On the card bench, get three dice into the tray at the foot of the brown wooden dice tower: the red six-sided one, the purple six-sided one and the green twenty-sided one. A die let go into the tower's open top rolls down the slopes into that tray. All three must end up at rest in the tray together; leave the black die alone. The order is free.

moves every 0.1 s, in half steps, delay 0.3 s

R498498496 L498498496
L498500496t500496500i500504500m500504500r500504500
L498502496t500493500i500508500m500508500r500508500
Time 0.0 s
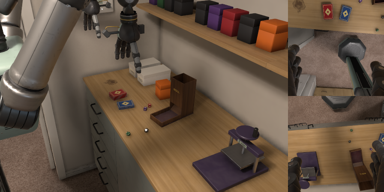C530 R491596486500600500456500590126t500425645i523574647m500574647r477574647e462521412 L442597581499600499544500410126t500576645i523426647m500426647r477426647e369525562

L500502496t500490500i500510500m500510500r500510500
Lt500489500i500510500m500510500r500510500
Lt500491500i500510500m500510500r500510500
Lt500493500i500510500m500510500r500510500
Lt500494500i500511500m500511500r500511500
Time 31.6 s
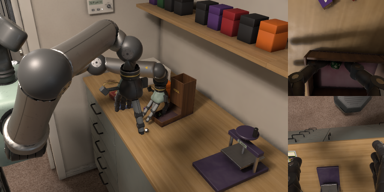C530 R494624434500600500455500590126t500425645i523574647m500574647r477574647e455553368 L524703553500600500582500558030t500525644i523399631m500478646r477400631e449619531

L494496500t500496500m500505500
hold
Lm500505500
Lt500496500m500505500
Lm500505500
Lt500496501m500501500
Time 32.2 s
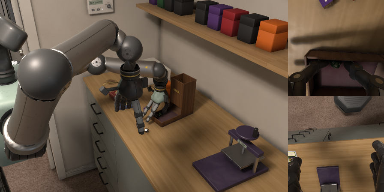C530 R494624434500600500455500590126t500425645i523574647m500574647r477574647e455553368 L524703553500600500582500558023t500522644i523400631m500481647r477400632e449618532

Lt500499499i500498498m500504498
Lt500496498i500501501m500509496r500501500
Li500504504r500504503
Lt500495499i500506504r500505504
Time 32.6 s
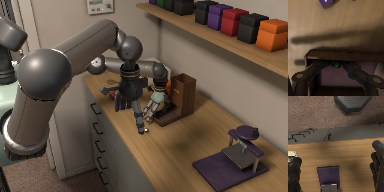C530 R494624434500600500455500590126t500425645i523574647m500574647r477574647e455553368 L524703553500600500582500558019t500520645i523400631m500483647r477401632e449618532

L494492498t500495499i500505504m500508498r500503502
L494484498i500506505
L494472498i500507504
L492464496500502500500i500503502r500498499
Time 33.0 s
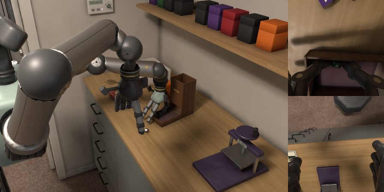C530 R494624434500600500455500590126t500425645i523574647m500574647r477574647e455553368 L524703553500600500582500558018t500520644i523405636m500485646r477408638e449618532

L492460498502512498500i500502501
L492462498506522498500i500504502
L494458500510528496500
L496454500512534495500
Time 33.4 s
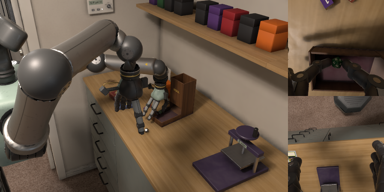C530 R494624434500600500455500590126t500425645i523574647m500574647r477574647e455553368 L524696553500600501583499556017t500520645i523411639m500485647r477410640e449613533

L496450500512536495500i500504502
L498450500512534495500
L500450502512534495500
L500452502512534495500e488468505
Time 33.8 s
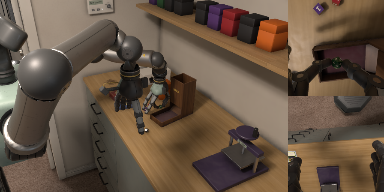C530 R494624434500600500455500590126t500425645i523574647m500574647r477574647e455553368 L524687553504600508593493535017t500520645i523415642m500485647r477409638e445601537

L500450502512536495500e488474507
L502452504512536495500
L504452504512536495500
L504452504512534495500
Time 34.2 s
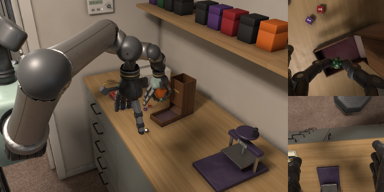C530 R494624434500600500455500590126t500425645i523574647m500574647r477574647e455553368 L526677553511598514599488509017t500520645i523418643m500485647r477409638e441592539

L506452504512534495500e488480507
L508452506514536495500e488482507
L508454506512536495500e488482507
L508454506512534495500e488486507
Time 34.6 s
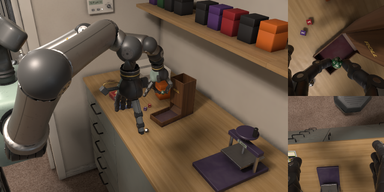C530 R494624434500600500455500590126t500425645i523574647m500574647r477574647e455553368 L528666554519596519597485481017t500520645i523418643m500485647r477409638e437585541

L512452507512534493500e488486507
L514454507512536495500e490490504
L516456509512536495500e496496504
L519458511512536495500
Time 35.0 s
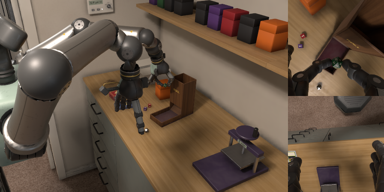C530 R494624434500600500455500589126t500425645i523574647m500574647r477574647e455553368 L531656555528593522587484454017t500520645i523418643m500485647r477409638e434581543

L523464513512534495500
L529468513512534493500
L535478516514536493500e510518501
L537488518514536493500
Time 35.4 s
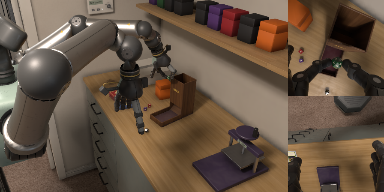C530 R494624434500600500455500590126t500425645i523574647m500574647r477574647e455553368 L536647557537591521571487431017t500520645i523418643m500485647r477409638e432579543

L535504518512534495500
L531512514510530496500e518532501
L521514511508524496500e514530507
L510510507506516496500
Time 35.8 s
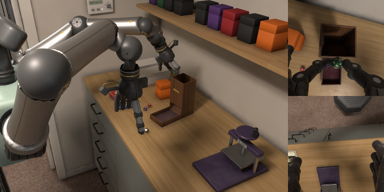C530 R494624434500600500455500590126t500425645i523574647m500574647r477574647e455553368 L544643561546587518549492413017t500520645i523418643m500485647r477409638e434582544

L502504504
hold
L496498500500500500500
hold
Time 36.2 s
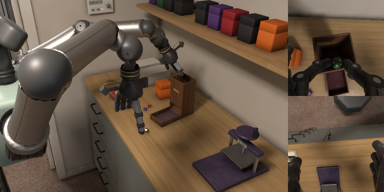C530 R494624434500600500455500590126t500425645i523574647m500574647r477574647e455553368 L549646563550585515535496406017t500520645i523418643m500485647r477409638e435585545

hold
hold
hold
L498498500
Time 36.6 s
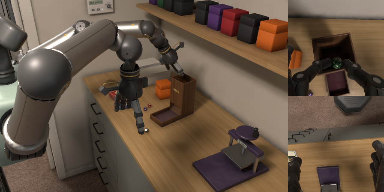C530 R494624434500600500455500590126t500425645i523574647m500574647r477574647e455553368 L549647563550585515535496406017t500520645i523418643m500485647r477409638e436585545

hold
hold
hold
L496500500t500497499m500504499
Lt500499500m500501500
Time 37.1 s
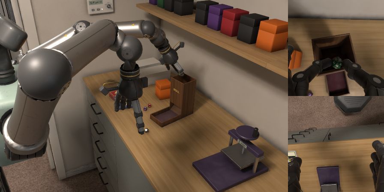C530 R494624434500600500455500590126t500425645i523574647m500574647r477574647e455553368 L549646563550585515535496406017t500520645i523418643m500485647r477409638e436586545

L496500500t500501500m500499500
hold
Lt500502500m500499500
Lt500502500
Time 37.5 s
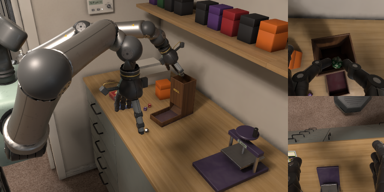C530 R494624434500600500455500590126t500425645i523574647m500574647r477574647e455553368 L549647563550585515535496406019t500520645i523418643m500484647r477409638e436586545

Lt500505500i500499499m500495500
Lt500508500i500489494m500490500r500494496
L496496500t500508500i500485490m500490500r500493495
L486490505500502502500t500505500i500486490
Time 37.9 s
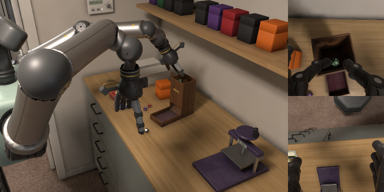C530 R494624434500600500455500590126t500425645i523574647m500574647r477574647e455553368 L549647563550585515535496406023t500523645i523418643m500482647r477409638e436586545

L471484511498502506500t500502500i500490492r500496496
L447484523497502510500r500495495
L424494534497504516500i500496497r500495496
L412514540495506520500
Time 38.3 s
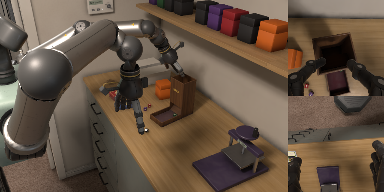C530 R494624434500600500455500590126t500425645i523574647m500574647r477574647e455553368 L547645564549586514534496406040t500530645i523402633m500473647r477403634e435584546

L412540540495506522500i500498499
L420562538495506522500
L429576532495506522500
L439586527495504522500
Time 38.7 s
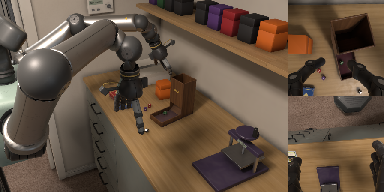C530 R493624434500600500455500590126t500425645i523574647m500574647r477574647e455553368 L530648572537592510531498405040t500530645i523398629m500472647r477397629e426580555

L451592520495504522500
L461598518495506522500
L471600515495506522500
L476602509495506522500
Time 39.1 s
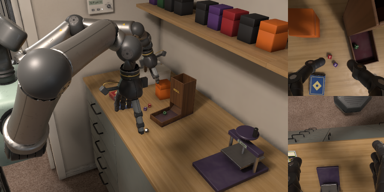C530 R493624434500600500455500590126t500425645i523574647m500574647r477574647e455553368 L516667578522597505527499404040t500530645i523397629m500472647r477398629e425585561

L486598505497506520500
L492580502497504516500
L496554500499504510500
L496528500500502504500
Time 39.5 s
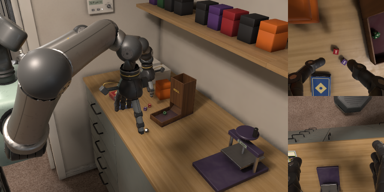C530 R494624434500600500455500589126t500425645i523574647m500574647r477574647e455553368 L511689580505600501523500403040t500530645i523397629m500472647r477398629e434598557

L494510500500500502500
hold
hold
hold
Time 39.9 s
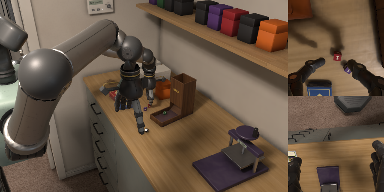C530 R494624434500600500455500590126t500425645i523574647m500574647r477574647e455553368 L511697580500600500522500402040t500530645i523397629m500472647r477398629e438605554

hold
hold
L498500498
hold
hold
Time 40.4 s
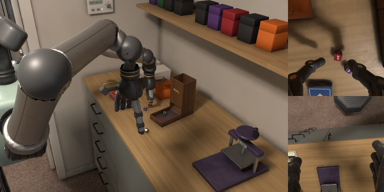C530 R494624434500600500455500590126t500425645i523574647m500574647r477574647e455553368 L511697580500600500522500402040t500530645i523397629m500472647r477398629e439606553

Lm500502500
L496500498500502500500t500496500m500505500
L494506498500504500500t500498500m500504499
L494510496500504500500t500494499i500503503m500509498r500502502
L496510496500504500500t500497500i500501500m500501500r500500499
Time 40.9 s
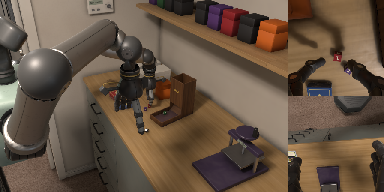C530 R494624434500600500455500590126t500425645i523574647m500574647r477574647e455553368 L511698580500600500521500402038t500529645i523397629m500474647r477398629e439606553

L496510496500506500500m500503500
L494510496500506498500i500498498m500498500r500498498
L494508498m500498500r500498498
L496508500
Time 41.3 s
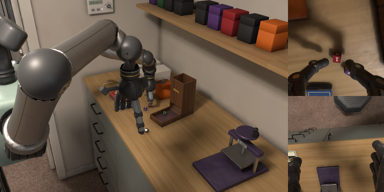C530 R494624434500600500455500590126t500425645i523574647m500574647r477574647e455553368 L511700580500600500517500402029t500525645i523399630m500479646r477400632e439607553

L496510500r500496496
L496510500r500497498
L498510500
L498510500r500497497
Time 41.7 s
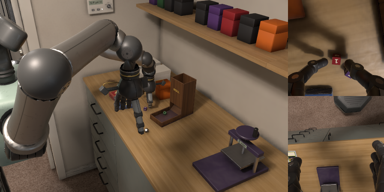C530 R493624434500600500455500590126t500425645i523574647m500574647r477574647e455553368 L510703579501600500516500401030t500525645i523397629m500477646r477401632e438607555

L496508498
L496498500
L496498500
hold
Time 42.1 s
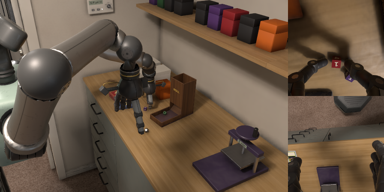C530 R493624434500600500455500590126t500425645i523574647m500574647r477574647e455553368 L511704579501600500516500401030t500525645i523397629m500477646r477398630e438609555

hold
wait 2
Lt500497500m500502500
L496498500t500495500m500504500
L496496500m500504500
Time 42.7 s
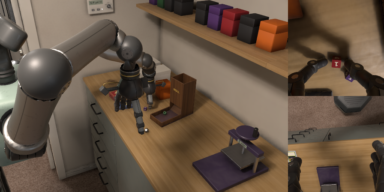C530 R493624434500600500455500590126t500425645i523574647m500574647r477574647e455553368 L511704579501600500516500401030t500525645i523397629m500477646r477397629e438608555

Lt500495500m500504500
Lt500495500m500504500
Lt500495500m500504500
Lt500495500m500504500
Lt500495500m500504500
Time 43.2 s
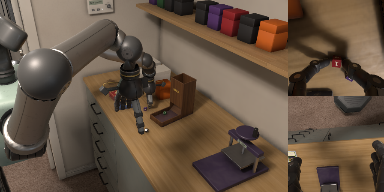C530 R494624434500600500455500590126t500425645i523574647m500574647r477574647e455553368 L511704579501600500516500401019t500519645i523397629m500482646r477397629e438608555

Lt500499500m500501500
Lt500498499i500502502m500505498r500502502
Lt500496498i500506505m500509497r500506505
Li500506505m500508497
Lt500494498i500506505m500508497r500506505
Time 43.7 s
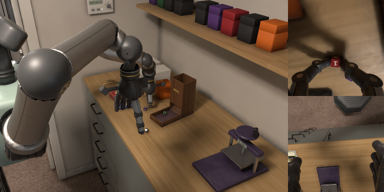C530 R493624434500600500455500590126t500425645i523574647m500574647r477574647e455553368 L511704579501600500516500401014t500515645i523397629m500484647r477398629e438608555

Li500506505r500506505
Li500506505r500507505
Lt500495498i500507505r500507505
Li500504503
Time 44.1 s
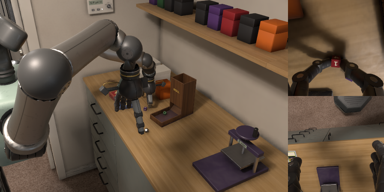C530 R494624434500600500455500590126t500425645i523574647m500574647r477574647e455553368 L511704579501600500516500401012t500515645i523404635m500485646r477405635e438608555

Li500501501r500505503
hold
hold
L496484498500500498500r500502501
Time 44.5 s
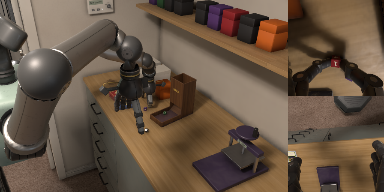C530 R494624434500600500455500590126t500425645i523574647m500574647r477574647e455553368 L511704579501600500516500401012t500515645i523409639m500485646r477413641e438608555

L496468498502500496500
L498442498503500490500r500502501
L502422494503500486500
L506404494505500482500
L511400489505500482500r500502501
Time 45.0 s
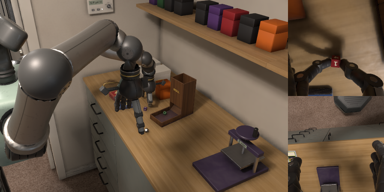C530 R494624434500600500455500590126t500425645i523574647m500574647r477574647e455553368 L511699579503600501516500401012t500515645i523410639m500485646r477415642e435602558

L517398487505500482500
L523400487505500482500
L531402484505500482500
L535406480505500482500
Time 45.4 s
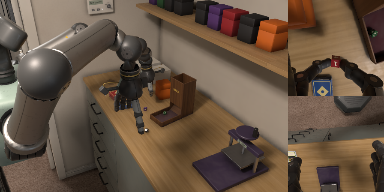C530 R493624434500600500455500590126t500425645i523574647m500574647r477574647e455553368 L514679578516599505516502401012t500515645i523410639m500485646r477417643e426588561

L545410476505500482500
L553418473505500482500
L567434469505502480500
L578454466507502480500
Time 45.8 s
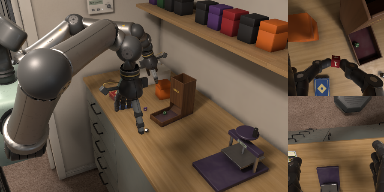C530 R493624434500600500455500590126t500425645i523574647m500574647r477574647e455553368 L522657574530595509517504401012t500515645i523410639m500485646r477417643e424580558

L580486466507500482500
L574510466505500484500
L553522475503500486500
L533518486501500490500
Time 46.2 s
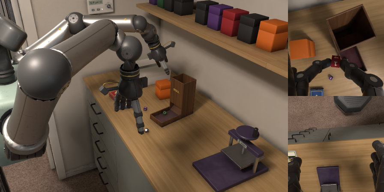C530 R493624434500600500455500590126t500425645i523574647m500574647r477574647e455553368 L538645568543589513517506402012t500515645i523410639m500485646r477417643e431581549

L512508495502500494500
hold
hold
L496498500
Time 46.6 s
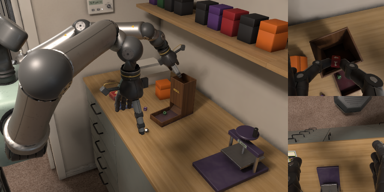C530 R494624434500600500455500589126t500425645i523574647m500574647r477574647e455553368 L549650563550585514517506402012t500515645i523410639m500485646r477417643e436585545

Lt500496499m500506498
Lt500499500m500502500
L496500500t500501500m500499500
L496500500
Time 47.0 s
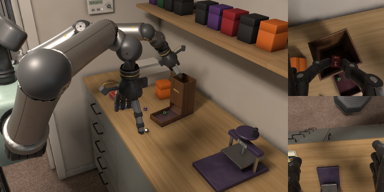C530 R493624434500600500455500590126t500425645i523574647m500574647r477574647e455553368 L549650563551585515517507402012t500515645i523410639m500485646r477417643e435585546

L496500500t500501500
Lt500501500m500499500
Lt500503500m500497500
Lt500508500i500496497m500493500r500493496
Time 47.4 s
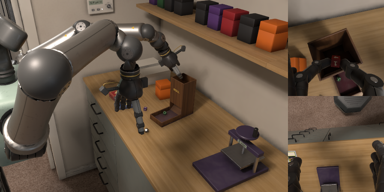C530 R494624434500600500455500590126t500425645i523574647m500574647r477574647e455553368 L549650563551585515517507402015t500516645i523410639m500484647r477417643e435585546

Lt500511500i500494496m500491500r500487492
L496496500t500511500i500492494m500491500r500487491
L492492500498496500500i500492494r500488491
L486490503496490500500r500492493
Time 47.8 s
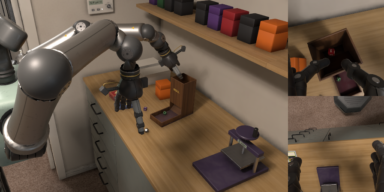C530 R494624434500600500455500590126t500425645i523574647m500574647r477574647e455553368 L549650563551585515517507402027t500522645i523408638m500478647r477411640e435585546

L478486503494480498500i500496496r500494495
L468484506492472498500
L462482506490468501500i500496496
L460484506490466501500i500498498
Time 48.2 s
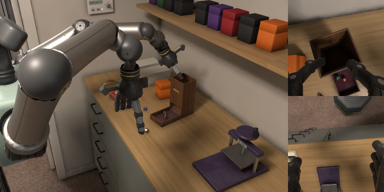C530 R494624434500600500455500590126t500425645i523574647m500574647r477574647e455553368 L547648563550585516525504403040t500530645i523402633m500472647r477399631e434584546

L458488506488464501500
L456494506488462501500
L456498508488462501500i500497498
L456504508490464501500
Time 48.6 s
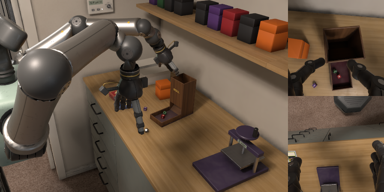C530 R493624434500600500455500590126t500425645i523574647m500574647r477574647e455553368 L539645564545587522549497413040t500530645i523403634m500472647r477398629e431580549

L458510506490464501500i500496497
L458514508488464503500i500495496
L462518506488464503500
L464522506488464501500
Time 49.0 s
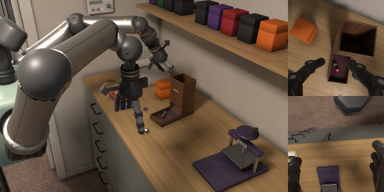C530 R493624434500600500455500590126t500425645i523574647m500574647r477574647e455553368 L530646566538589527571491431040t500530645i523401632m500472647r477398629e428579552

L464526506488464501500
L466526508490464501500e502508504
L470530505490464501500e504504498
L472532503488464501500
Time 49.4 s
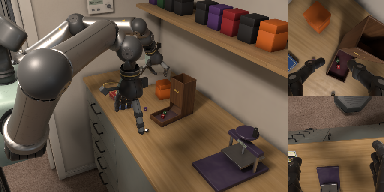C530 R494624434500600500455500590126t500425645i523574647m500574647r477574647e455553368 L523651568529591528588486454040t500530645i523397629m500472647r477398629e427581555

L474532503488464501500e508514500
L474534505488464501500e508510498
L476534505490464501500
L476534505490464501500
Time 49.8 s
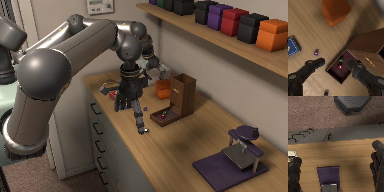C530 R493624434500600500455500589126t500425645i523574647m500574647r477574647e455553368 L517658569521594527597483481040t500530645i523397629m500472647r477398629e427582556

L480534505488464501500e510520501
L480536505488464501500e510516498
L482538503490464501500e510520499
L482538503490464501500
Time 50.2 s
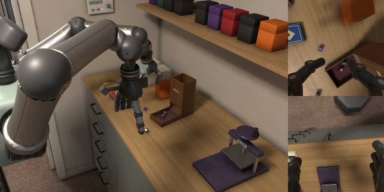C530 R493624434500600500455500590126t500425645i523574647m500574647r477574647e455553368 L512666570514596524598484509040t500530645i523397629m500472647r477398629e429585557

L484538505488464499500
L484538505488464499500
L484538503488464501500e510526503
L486538503490464501500e512520497
